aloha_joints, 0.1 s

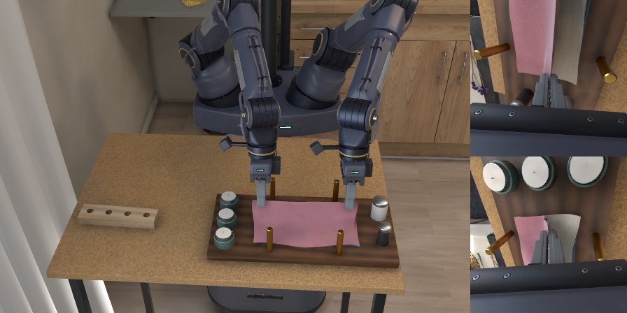R joints -45 60 -35 74 8 46 109, 589 9 86, 25 0 -97, -97 1 -25, 2. L joints 7 40 12 86 -40 46 -66, 589 220 88, 26 0 -97, -97 1 -26, 2. Torso joints 571. Base. Camera 1628 68 1026, -79 -9 -61, -9 100 -3
[0.118, 0.698, 0.208, 1.503, -0.692, 0.800, -1.144, 0.02, -0.783, 1.047, -0.617, 1.291, 0.143, 0.809, 1.904, 0.02, 0.571, 0.000, 0.000, 0.000]

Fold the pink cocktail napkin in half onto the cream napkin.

[0.118, 0.693, 0.195, 1.546, -0.706, 0.761, -1.122, 0.00, -0.795, 1.045, -0.617, 1.338, 0.145, 0.770, 1.908, 0.00, 0.571, 0.000, 0.000, 0.000]
